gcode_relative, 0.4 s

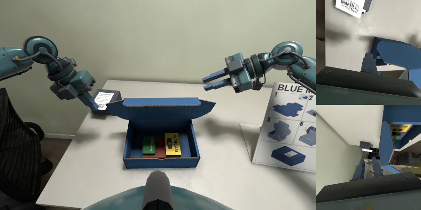R 518 -169 242, 20 80 -56, -94 -1 -34, 22. L 460 217 189, 0 -34 -94, 0 -94 34, 0. Base. Head 0 44. Camera 111 0 534, 72 0 -70, 0 -100 0

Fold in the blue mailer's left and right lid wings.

T1 G91 G1 X-19.6 Y-27.4 Z-26.7 A-27.1 B-14.9 C34.6 S22.2
T2 G91 G1 X0.0 Y0.0 Z0.0 A0.0 B0.0 C0.0 S0.3
